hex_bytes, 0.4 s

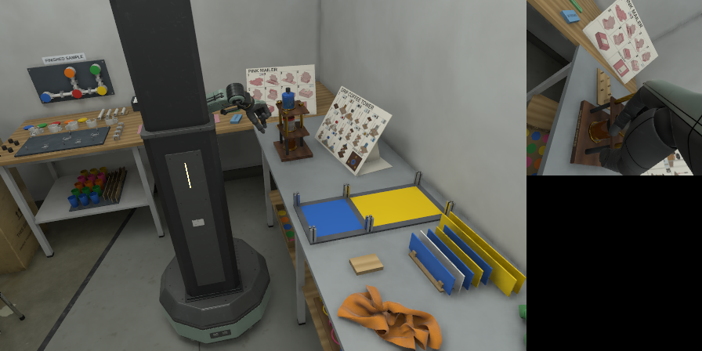R -47 688 1470, 37 93 0, 22 -9 97, 12, tips 20 34 148, 21 77 150, 8 53 89, -13 49 80. Base. Camera 885, -4 54 84, 100 7 0

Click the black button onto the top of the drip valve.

81E8F288B68A62C502F9680283E8008067BD801800800800800800800800800800
